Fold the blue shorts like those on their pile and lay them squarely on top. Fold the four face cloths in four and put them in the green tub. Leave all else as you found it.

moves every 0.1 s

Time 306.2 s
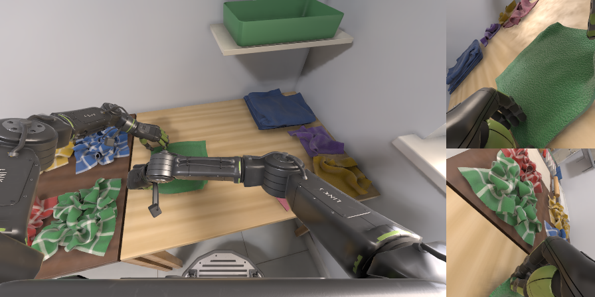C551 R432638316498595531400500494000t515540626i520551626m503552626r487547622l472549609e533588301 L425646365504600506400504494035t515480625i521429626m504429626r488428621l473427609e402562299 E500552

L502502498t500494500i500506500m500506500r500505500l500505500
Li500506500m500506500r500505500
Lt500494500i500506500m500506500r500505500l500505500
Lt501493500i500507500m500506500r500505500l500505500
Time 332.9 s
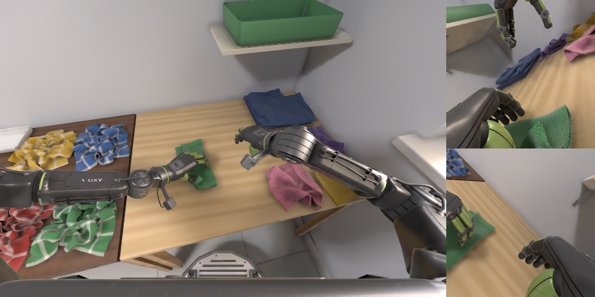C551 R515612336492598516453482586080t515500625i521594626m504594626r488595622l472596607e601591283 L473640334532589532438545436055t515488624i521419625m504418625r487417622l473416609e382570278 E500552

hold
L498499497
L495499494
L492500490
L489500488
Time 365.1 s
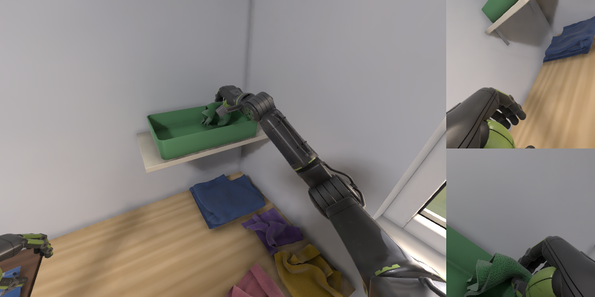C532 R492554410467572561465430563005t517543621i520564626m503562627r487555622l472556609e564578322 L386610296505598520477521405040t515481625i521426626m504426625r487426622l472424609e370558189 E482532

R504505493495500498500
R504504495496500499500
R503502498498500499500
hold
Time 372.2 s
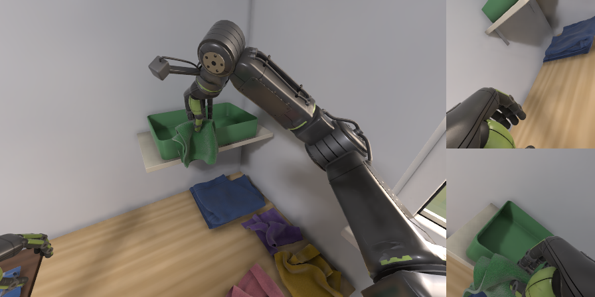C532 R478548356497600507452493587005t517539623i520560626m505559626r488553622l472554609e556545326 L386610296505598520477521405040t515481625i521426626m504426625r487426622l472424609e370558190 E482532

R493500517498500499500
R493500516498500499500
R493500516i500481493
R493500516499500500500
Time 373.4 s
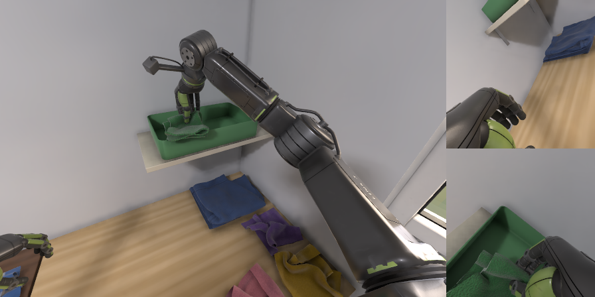C532 R466552378500600500452500588005t518539623i523560626m504559626r488553622l472554609e538541325 L386610296505598520477521405040t515481625i521426626m504426625r487426622l472424609e370558189 E482532

R494507514
R494508513m500489495
R495509513
R495510512502500501500
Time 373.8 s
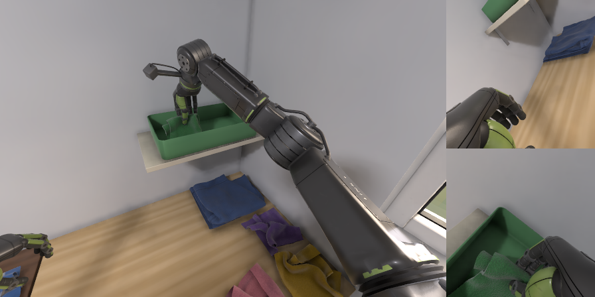C532 R463556384500600501452499588005t518539623i523560626m503558626r488552622l472554609e533541324 L386610296505598520477521405040t515481625i521426626m504426625r487426622l472424609e370558189 E482532

R495511511t501527488r500499500
R495512511502500501500l500499500
R496513511
R496514510501500501500i497481492
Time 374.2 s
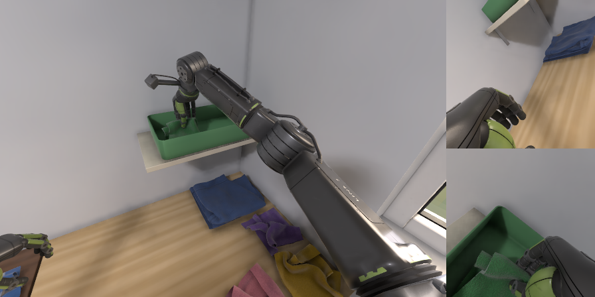C532 R460562390499600503452497587005t518539624i523560626m503558626r488552622l472553609e529544324 L386610296505598520477521405040t515481625i521426626m504426625r487426622l472424609e370558189 E482532

R496513509r500498499
R498510507
R499507504
R500503502
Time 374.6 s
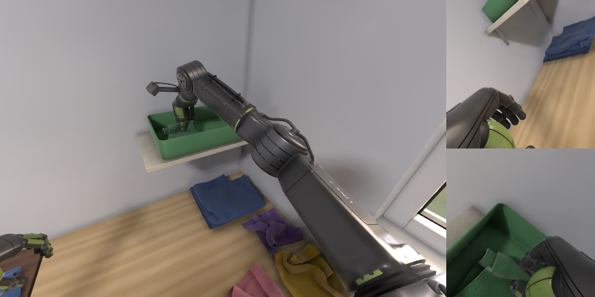C532 R458567393498600503451497587005t517540623i519560626m503558626r487551622l472553609e526545323 L386610296505598520477521405040t515481625i521426626m504426625r487426622l472424609e370558189 E482532

hold
R502499499
hold
Rt502526488r500499500
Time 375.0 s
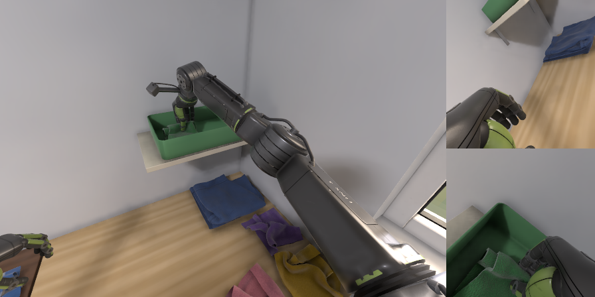C532 R458567393498600503452497587005t517540623i519560626m503558626r487551622l472553609e526545323 L386610296505598520477521405040t515481625i521426626m504426625r487426622l472424609e370558189 E482532

R501499500t500516493i501488495m501496497r500505500l499506501
R500498501501501500500t499496499i502503498m501507499r500510500l499514501
R500498501t498481501i501512499m501510499r500521500l500521500
R500498501501500501500t498478501i500513499m501513499l501518499
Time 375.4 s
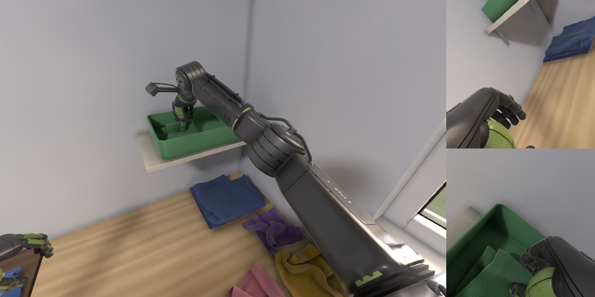C532 R457567394498600504452496588021t516531624i521568625m504566625r487566622l471569610e524545322 L386610296505598520477521405040t515481625i521426626m504426625r487426622l472424609e370558189 E482532

R501497501t498479501i500513500m500512500
R501497501501500501500t499491500i500505500m500507500r500505499l501505500
R500497501502500501500t500499500i500500501m500502500
R500498501i500498500
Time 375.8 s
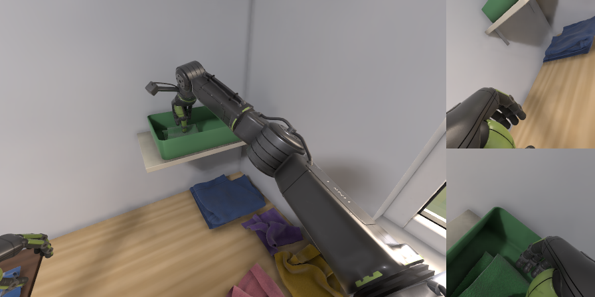C532 R457566395497600506452494587043t515518624i521575626m504575625r487574621l473577610e524544322 L386610296505598520477521405040t515481625i521426626m504426625r487426622l472424609e370558189 E482532

R501498501
R501498501501500501500
R501498501
R501498502501500500500
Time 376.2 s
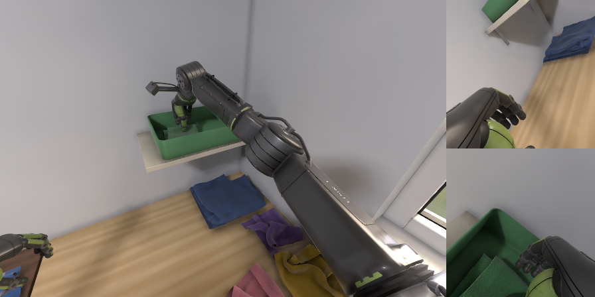C532 R456566396496600506452493587041t515519624i521574625m504575625r487574621l473577610e523544322 L386610296505598520477521405040t515481625i521426626m504426625r487426622l472424609e370558189 E482532

R500497502501500500500
R500498500501500501500
R501499499
hold
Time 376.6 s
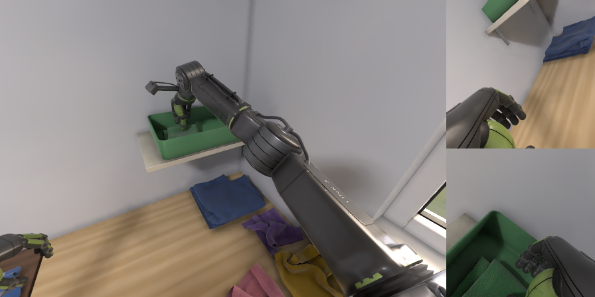C532 R456565397496600507452491587041t515519624i521574625m504575625r487574621l473577610e522543321 L386610296505598520477521405040t515481625i521426626m504426625r487426622l472424609e370558189 E482532

R502499499
hold
hold
R503492497
R504485496
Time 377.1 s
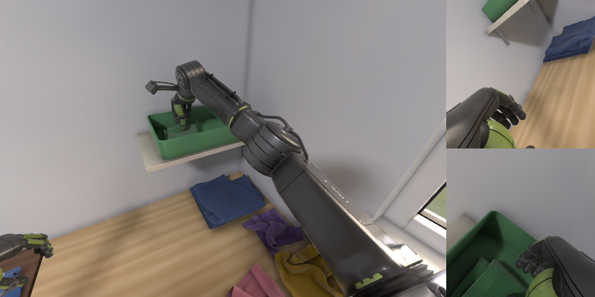C532 R456564397496600507452491587041t515519624i521574625m504575625r487574621l473577610e522543321 L386610296505598520477521405040t515481625i521426626m504426625r487426622l472424609e370558189 E482532

R505478493
R506473490
R509471489
R511471487
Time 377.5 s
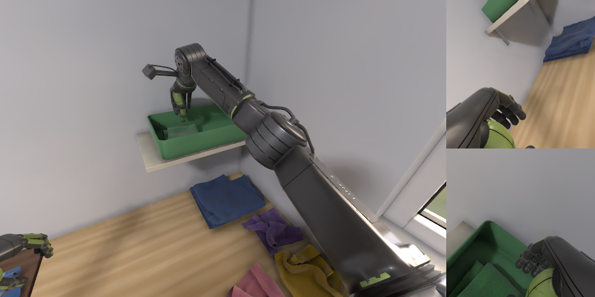C532 R458554394496600508452491587041t515519624i521574625m504575625r487574621l473577610e523538320 L386610296505598520477521405040t515481625i521426626m504426625r487426622l472424609e370558189 E482532

R514473485499500499500e512486499
R516474484
R517477482
R517481481
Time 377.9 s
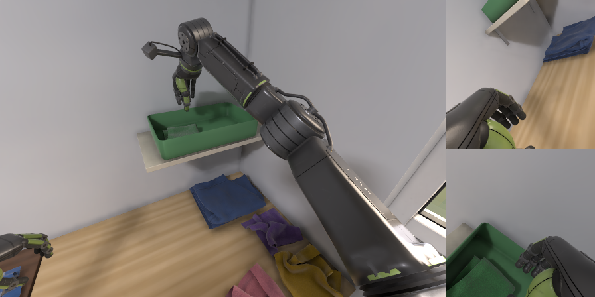C532 R464543387496600507452492587041t515519624i521574625m504575625r487574621l473577610e531533322 L386610296505598520477521405040t515481625i521426626m504426625r487426622l472424609e370558189 E482532

R518487480499500500500
R518491479
R519493477
R519494476
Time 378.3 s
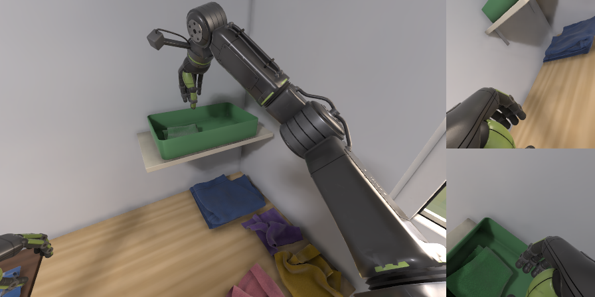C532 R471538379496600507452492588041t515519624i521574625m504575625r487574621l473577610e541535324 L386610296505598520477521405040t515481625i521426626m504426625r487426622l472424609e370558189 E482532

R516496479
R512498484
R507499491
hold
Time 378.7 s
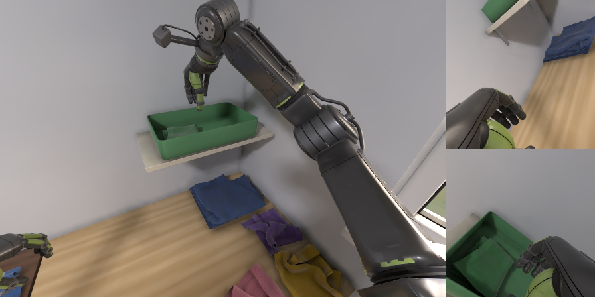C532 R476537372496600507452492588041t515519624i521574625m504575625r487574621l473577610e547536325 L386610296505598520477521405040t515481625i521426626m504426625r487426622l472424609e370558190 E482532

hold
hold
E499502
E491519
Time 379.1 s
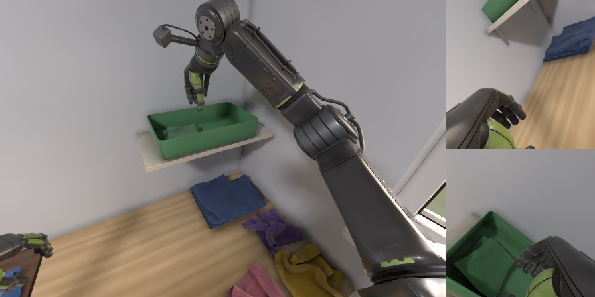C532 R476537372497600506452493587041t515519624i521574625m504575625r487574621l473577610e547536325 L386610296505598520477521405040t515481625i521426626m504426625r487426622l472424609e370558189 E482532

E478548
E464576
E458590
E462582
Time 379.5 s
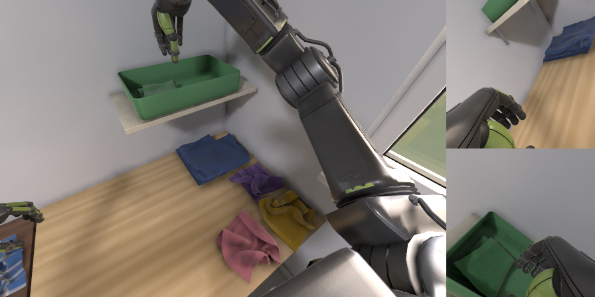C547 R458531371496600506442493581041t515519624i521574625m504575625r487574621l473577610e534530333 L378604285502598521489521403040t515481625i521426626m504426625r487426622l472424609e375552177 E475547

E475554
hold
hold
hold
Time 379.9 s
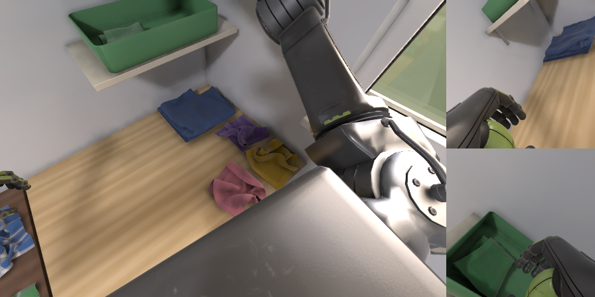C557 R446528371495600506435493576041t515519624i521574625m504575625r487574621l473577610e525527339 L374600277501598521497521402040t515481625i521426626m504426625r487426622l472424609e380548170 E470558

hold
hold
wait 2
B493501503
B481504508
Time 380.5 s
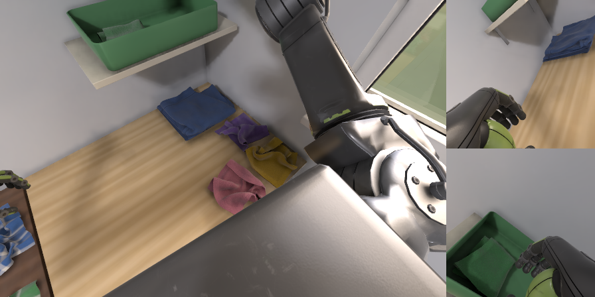C558 R446529370496600505435493576041t515519624i521574625m504575625r487574621l473577610e526527338 L374601277501598520497520402040t515481625i521426626m504426625r487426622l472424609e380548169 E470558

B468506513
B458508518
B448510522
B442511524
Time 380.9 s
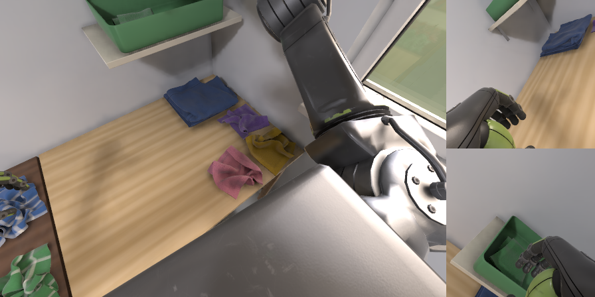C558 R446527369495600506435493575041t515519624i521574625m504575625r487574621l473577610e526527342 L374600276501598521497521402040t515481625i521426626m504426625r487426622l472424609e380549172 E470558

B439512525
B440512526
B444510524
B450509521
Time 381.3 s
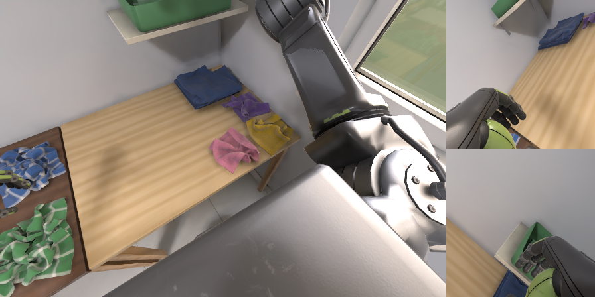C557 R446528371495600506435493575041t515519624i521574625m504575625r487574621l473577610e525527343 L374600278501598521497521402040t515481625i521426626m504426625r487426622l472424609e379548175 E470558

B458508517
B469506513
B482503508
hold
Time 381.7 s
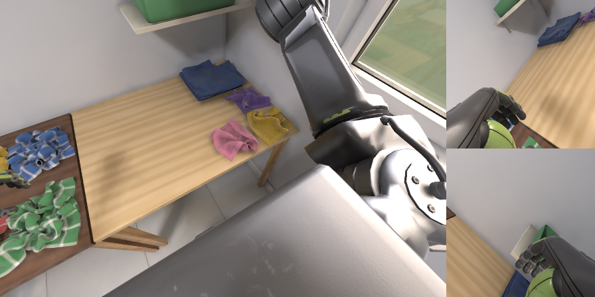C557 R445527371495600506435492575041t515519624i521574625m504575625r487574621l473577610e524527342 L373600278500598522497522402040t515481625i521426626m504426625r487426622l472424609e379548173 E470558

hold
hold
hold
hold
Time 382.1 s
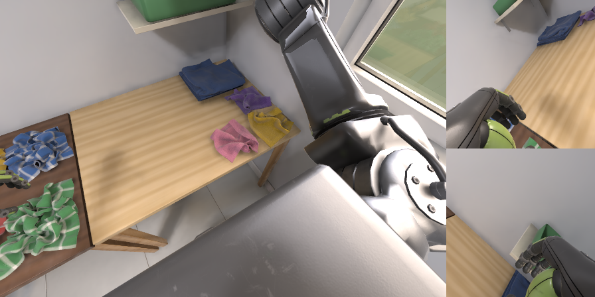C558 R445528371496600505435493576041t515519624i521574625m504575625r487574621l473577610e525527338 L374600277501598521497521402040t515481625i521426626m504426625r487426622l472424609e380548169 E470558

hold
hold
hold
hold
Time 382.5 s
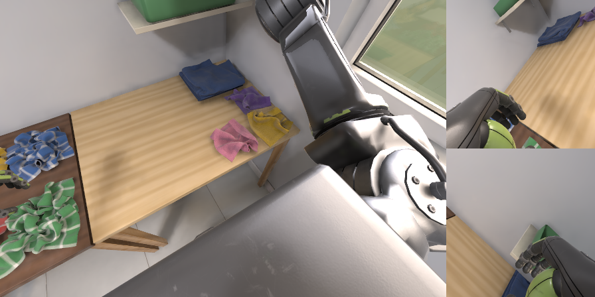C557 R446528371495600506435493576041t515519624i521574625m504575625r487574621l473577610e525527340 L374600278501598521497521402040t515481625i521426626m504426625r487426622l472424609e380548170 E470558

hold
E506499
E526495
E554490
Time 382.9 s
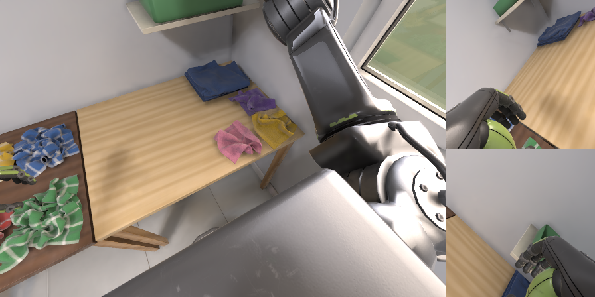C557 R454528373496600506439493579041t515519624i521574625m504575625r487574621l473577610e531527337 L376600284502598521492521403040t515481625i521426626m504426625r487426622l472424609e377549176 E473557

E576486
E578486
R502499500 E558490
hold
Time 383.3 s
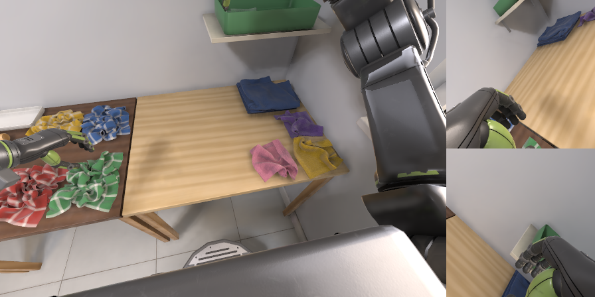C554 R497529379498600507465493594041t515519624i521574625m504575625r487574621l473577610e561528322 L397601317508598519463521409040t515481625i521426626m504426625r487426622l472424609e366549214 E490554

hold
hold
hold
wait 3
L502498500
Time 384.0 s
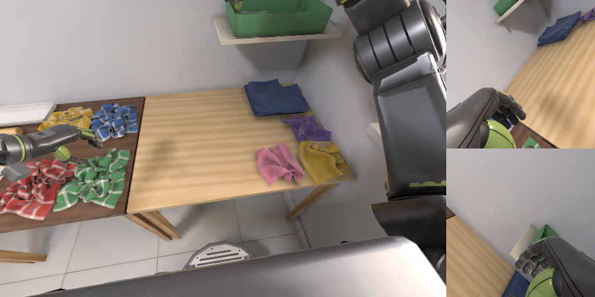C554 R501529379498600507468493594041t515519624i521574625m504575625r487574621l473577610e563528320 L400601320508598519461521410040t515481625i521426626m504426625r487426622l472424609e365550217 E492554

L503497501501501500500
L506496504502502500500
L510494509504504500500
L513492513505505500500
